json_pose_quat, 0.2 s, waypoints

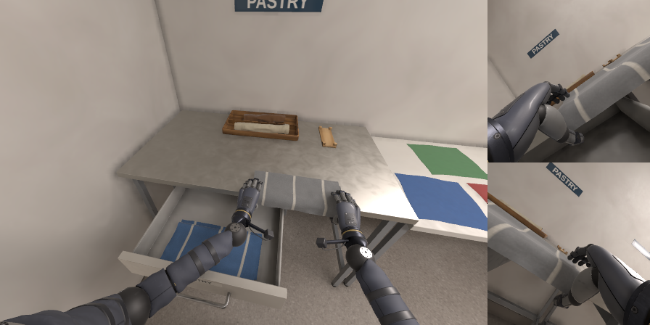R 644 -235 848, 76 4 -65, 65 3 76, 82, tips 15 -2 124, 21 95 125, 4 95 125, -13 96 122, -28 96 106. L 645 65 847, 75 -8 -65, -65 8 -76, 82, tips 15 2 124, 21 -95 125, 4 -95 125, -12 -95 122, -28 -96 106. Base. Head 11 40. Camera 133 17 1450, 75 15 -64, 20 -98 0
{"right": {"position": [0.644, -0.235, 0.848], "rotation": [0.285, 0.628, 0.658, 0.303], "gripper": 0.082, "thumb": [0.015, -0.002, 0.124], "index": [0.021, 0.095, 0.125], "middle": [0.004, 0.095, 0.125], "ring": [-0.013, 0.096, 0.122], "little": [-0.028, 0.096, 0.106]}, "left": {"position": [0.645, 0.065, 0.847], "rotation": [0.279, -0.605, 0.679, -0.309], "gripper": 0.082, "thumb": [0.015, 0.002, 0.124], "index": [0.021, -0.095, 0.125], "middle": [0.004, -0.095, 0.125], "ring": [-0.012, -0.095, 0.122], "little": [-0.028, -0.096, 0.106]}, "base": [0.000, 0.000, 0.000], "head": [0.200, 0.699]}

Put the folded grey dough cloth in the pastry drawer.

{"right": {"position": [0.644, -0.235, 0.851], "rotation": [0.293, 0.624, 0.656, 0.307], "gripper": 0.072, "thumb": [0.015, 0.004, 0.124], "index": [0.021, 0.090, 0.125], "middle": [0.004, 0.090, 0.125], "ring": [-0.013, 0.091, 0.122], "little": [-0.028, 0.090, 0.109]}, "left": {"position": [0.644, 0.064, 0.849], "rotation": [0.284, -0.603, 0.675, -0.316], "gripper": 0.072, "thumb": [0.015, -0.003, 0.124], "index": [0.021, -0.088, 0.125], "middle": [0.004, -0.090, 0.125], "ring": [-0.012, -0.090, 0.122], "little": [-0.028, -0.090, 0.109]}, "head": [0.198, 0.700]}
